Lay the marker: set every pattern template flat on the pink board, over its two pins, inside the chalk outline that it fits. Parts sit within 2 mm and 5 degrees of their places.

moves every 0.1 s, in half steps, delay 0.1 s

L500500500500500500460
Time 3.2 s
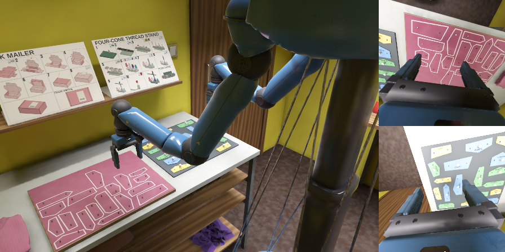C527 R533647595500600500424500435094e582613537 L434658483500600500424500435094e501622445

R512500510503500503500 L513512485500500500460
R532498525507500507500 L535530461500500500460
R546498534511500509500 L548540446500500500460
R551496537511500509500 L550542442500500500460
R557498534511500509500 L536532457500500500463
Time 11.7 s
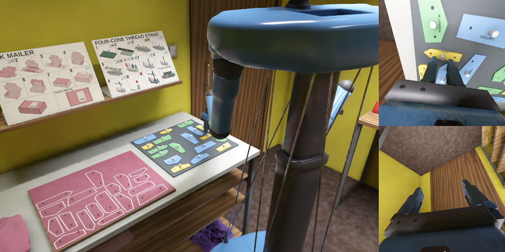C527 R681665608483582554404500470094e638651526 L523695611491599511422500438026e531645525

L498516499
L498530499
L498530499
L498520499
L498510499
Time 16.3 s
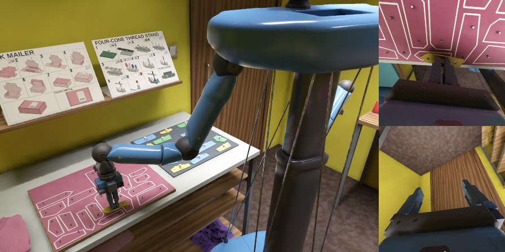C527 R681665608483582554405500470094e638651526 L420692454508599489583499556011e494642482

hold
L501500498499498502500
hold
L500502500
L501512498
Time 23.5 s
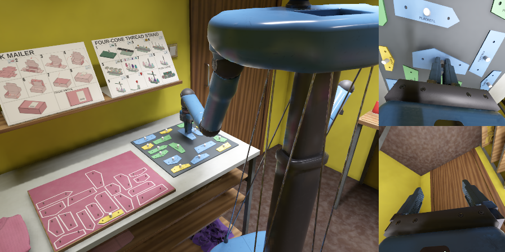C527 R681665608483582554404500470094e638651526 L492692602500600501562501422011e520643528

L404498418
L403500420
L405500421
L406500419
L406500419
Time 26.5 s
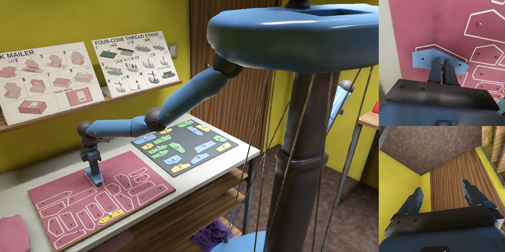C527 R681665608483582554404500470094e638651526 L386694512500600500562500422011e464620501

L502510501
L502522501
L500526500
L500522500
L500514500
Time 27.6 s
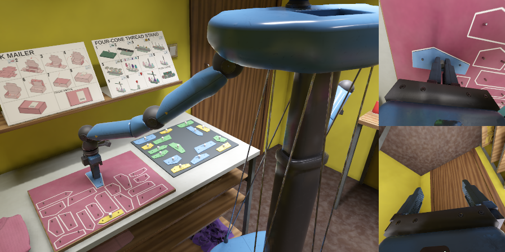C527 R681665608483582554404500470094e638651526 L386699512500600500563500422011e462618502

hold
hold
hold
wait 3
L500474500
L505452504
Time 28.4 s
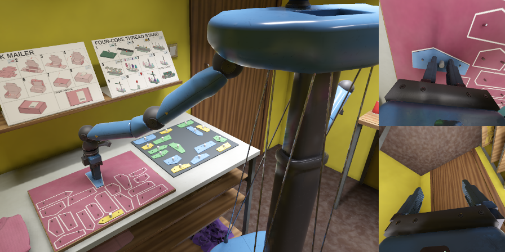C527 R681665608483582554404500470094e638651526 L386699512500600500563500422026e462618502

L537464526
L573486553
L594496566
L599498570
L600502572500498500500
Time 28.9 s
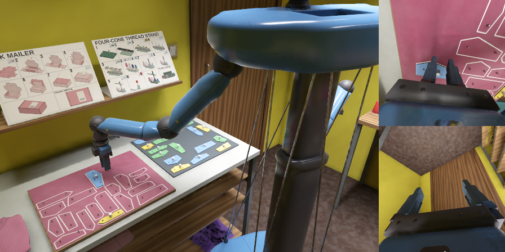C527 R681665608484582554404500470094e638651526 L399692522500600500563500422026e478632504

L600502572
L600502572501498498500
L598502572
L600502572
L598500572
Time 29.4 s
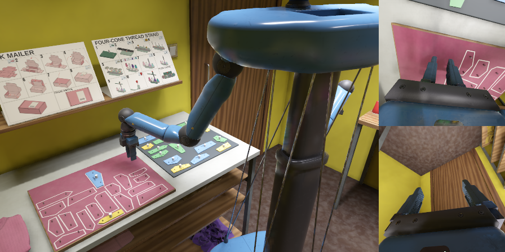C527 R681665608483582554404500470094e638651526 L426692542499600500564500423026e498643508

L598500572501498498500
L598500572
L598500572
L598502572500498500500
L599502570
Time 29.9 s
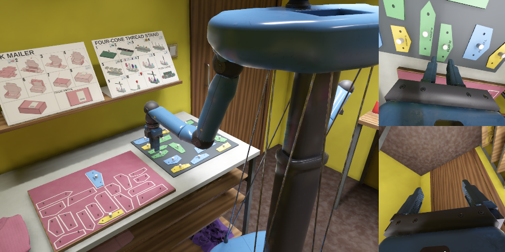C527 R681665608483582554404500470094e638651526 L453692562500600500564500424026e512647509

L597500569
L586508564
L573520554501498498500
L544518534
L517508511
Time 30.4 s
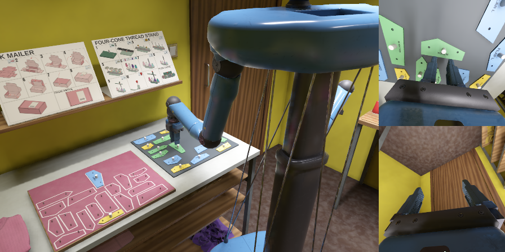C527 R681665608483582554404500470094e638651526 L478694579500600499566500425026e519648512

L502500501
hold
hold
hold
L499516502
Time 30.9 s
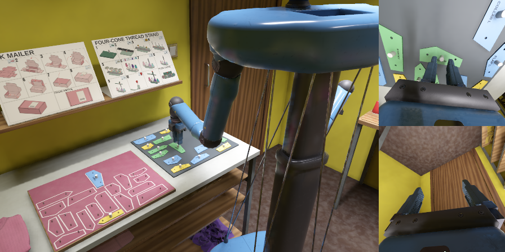C527 R681665608483582554404500470094e638651526 L480695581500600500566500425026e520648513

L499532502
L500530500
L500522500
hold
L501502498
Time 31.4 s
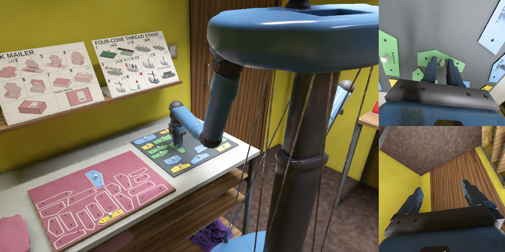C527 R681665608483582554404500470094e638651526 L480701581500600500566500425026e520648512

hold
L500500500500500500474
hold
hold
hold
hold
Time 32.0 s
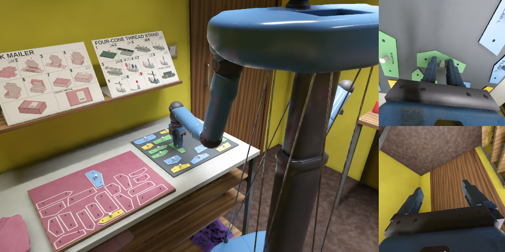C527 R681665608483582554404500470094e638651526 L480702581500600500566500425022e520648512

hold
hold
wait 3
L500466500
L494438493
L466446457
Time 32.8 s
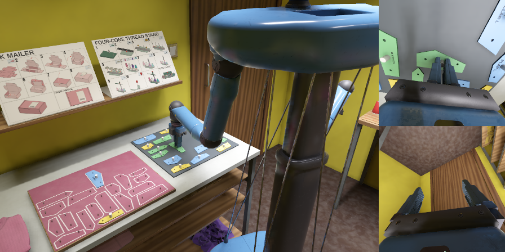C527 R681665608483582554404500470094e638651526 L480699581500600500566500425011e520648512

L435470418
L421488399500502500500
L417496398
L417500398
L419500399497502501500
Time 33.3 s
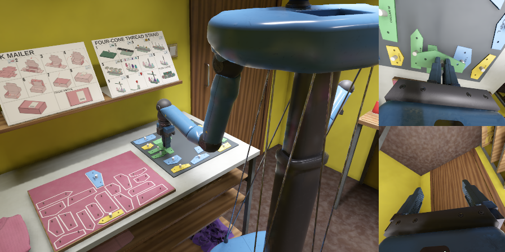C527 R681665608483582554405500470094e638651526 L464691561500600501565500424011e519649505

L419500399
L418500400499502502500
L416500400500502500500
L417500398498502499500
L417500398497502501500
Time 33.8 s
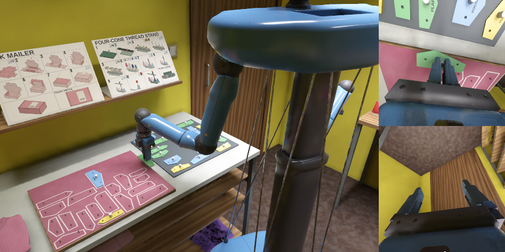C527 R681665608483582554404500470094e638651526 L441691533501600501564500423011e512649501

L418502400499502502500
L427510411499502502500
L441518428
L465514459
L488504486
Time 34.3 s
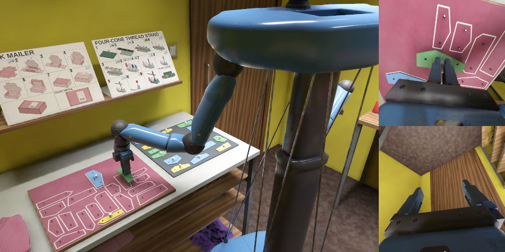C527 R681665608483582554404500470094e638651526 L422693508501600500563500422011e500645496

hold
L502500501500502500500
hold
hold
L497510501
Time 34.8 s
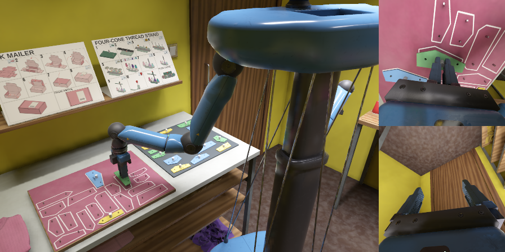C527 R681665608483582554404500470094e638651526 L420694506500600500562500421011e499645496

L497520501500498500500
L499524502
L502524501
L500514500
hold
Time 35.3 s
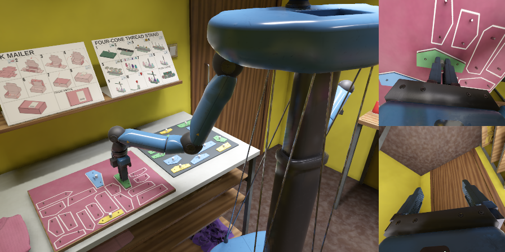C527 R681665608483582554404500470094e638651526 L420699507500600500563500422011e499645496

L500500500
hold
L500500500500500500515
hold
hold
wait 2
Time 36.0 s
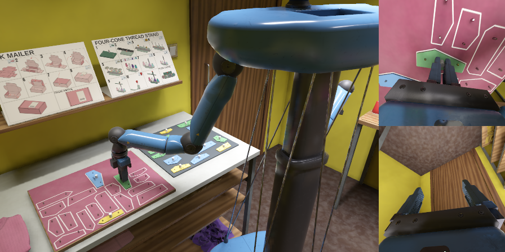C527 R681665608483582554404500470094e638651526 L420699507500600500563500422019e499645496

hold
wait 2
L500474500
L506452507
L532462544
L562486580
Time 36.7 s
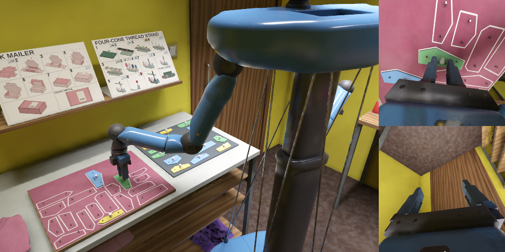C527 R681665608483582554404500470094e638651526 L420694507500600500563500422026e499645496

L575496599
L578498602500498500500
L577500600
L576502599501498498500
L576502599
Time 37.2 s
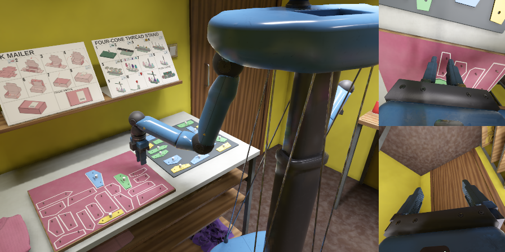C527 R681665608483582554404500470094e638651526 L440692533500600499563500423026e511648501

L576500599502498501500
L576500599
L577500602501498498500
L575500601501496498500
L575500601
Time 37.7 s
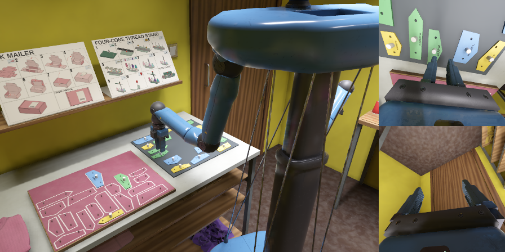C527 R681665608483582554404500470094e638651526 L460692560500600499565500424026e517649506

L575500601
L575500601503498499500
L577500602
L577500602501498498500
L577500602
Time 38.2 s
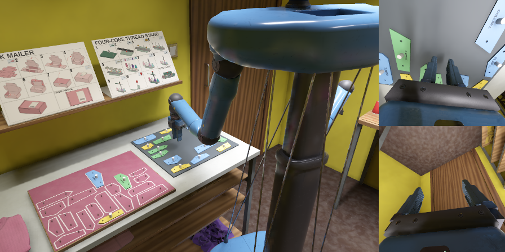C527 R681665608483582554404500470094e638651526 L481692588500600500566500425026e518646518

L575500601500498500500
L574498603502498501500
L575498601503498499500
L576498599
L574500598502498501500
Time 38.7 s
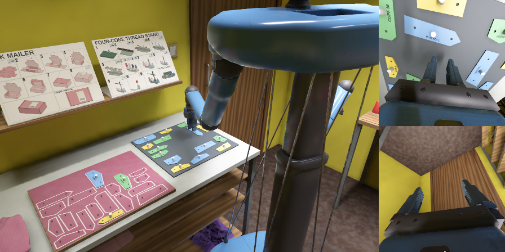C527 R681665608483582554404500470094e638651526 L502692615500600499568500426026e521638538

L565510588502498501500
L554518573501498498500
L530514541
L507504514
L497500501
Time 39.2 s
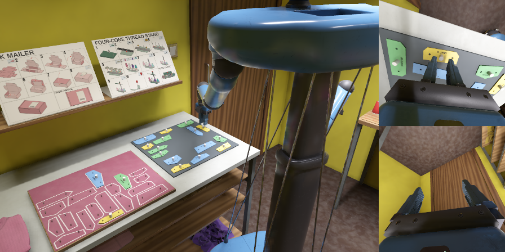C527 R681665608483582554404500470094e638651526 L518695636500600499569499427026e526622558

hold
hold
hold
L499516502
L500530500
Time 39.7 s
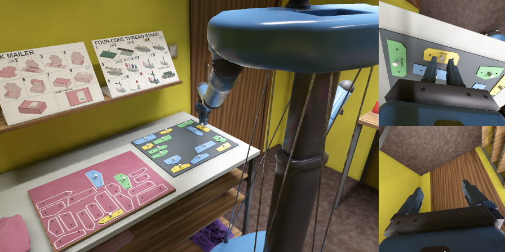C527 R681665608483582554404500470094e638651526 L518695636500600500569500427026e525622558

L500530500
L500520500
L500510500
hold
hold
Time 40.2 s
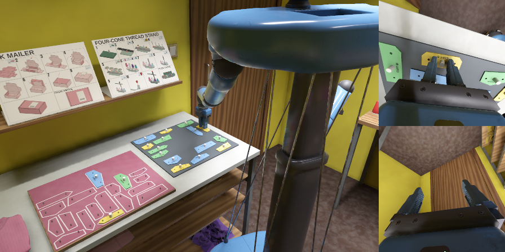C527 R681665608483582554404500470094e638651526 L518702636500600500569500427026e525620560

L500498500500500500474
hold
hold
hold
hold
hold
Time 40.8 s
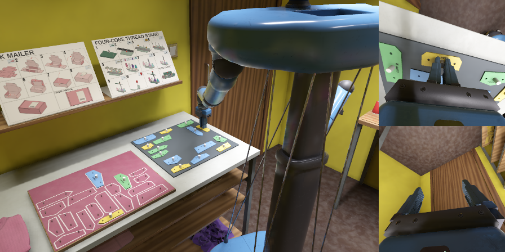C527 R681665608483582554404500470094e638651526 L518702636500600500569500427011e525620560

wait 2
L500468500
L494438493
L473448461
L451472425
L436486404
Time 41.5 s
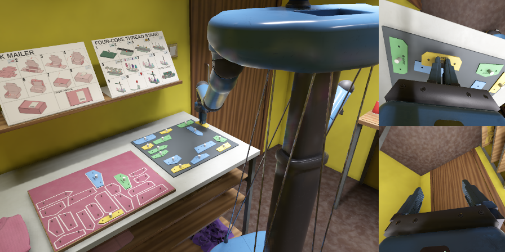C527 R681665608483582554404500470094e638651526 L515693633500600500569500427011e525626554

L428494394
L425500388499502502500
L425502388
L427502389498502499500
L427502389498502499500
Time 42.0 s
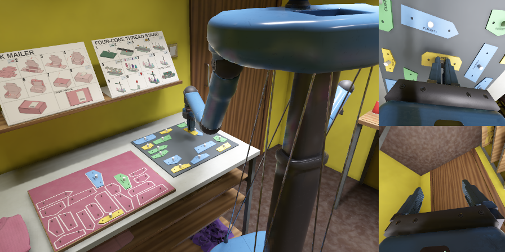C527 R681665608483582554405500470094e638651526 L497691605500600501568501427011e520642529

L425500390
L425500390497502501500
L425502388
L427502391499502502500
L427500391
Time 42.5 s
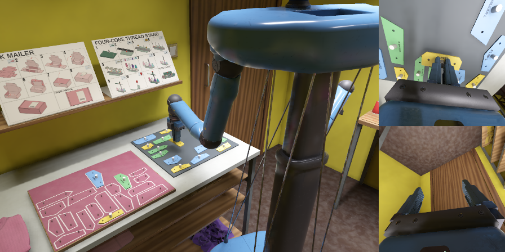C527 R681665608483582554404500470094e638651526 L477691575501600500567500426011e520649510

L425500388
L425502388498502499500
L425502390
L425500390497502501500
L425500390
